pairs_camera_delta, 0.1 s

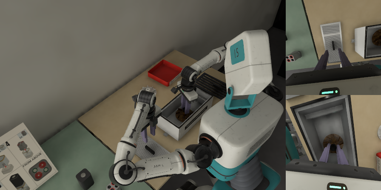R 231 78 1408, 5 69 72, -40 -65 65, 26. L 29 194 1215, 5 69 72, 70 -54 47, 42. Base. Camera 1147, -5 -69 -72

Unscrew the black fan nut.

R: position x=+0 y=-1 z=+1 rotation rx=+0.0 ry=+0.3 rz=+0.3 grip=+11 | L: position x=+0 y=+0 z=+0 | base forward=+0 left=+0 turn_left=+0.0
